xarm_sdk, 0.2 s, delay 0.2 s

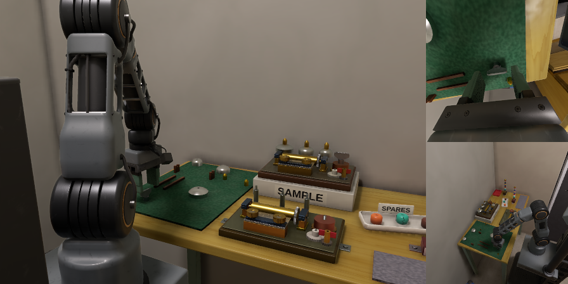R 369 150 915, 0 0 -100, -99 10 0, 52. Base. Camera -324 -426 1261, 86 45 -25, 46 -89 -1
arm.set_servo_cartesian([369.1, 150.0, 915.4, -179.8, 0.3, -95.8])
arm.set_gripper_position(472)
base.move(0.0, 0.0, 0.0)

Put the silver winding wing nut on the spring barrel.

arm.set_servo_cartesian([369.0, 149.4, 897.9, -179.8, 0.3, -95.8])
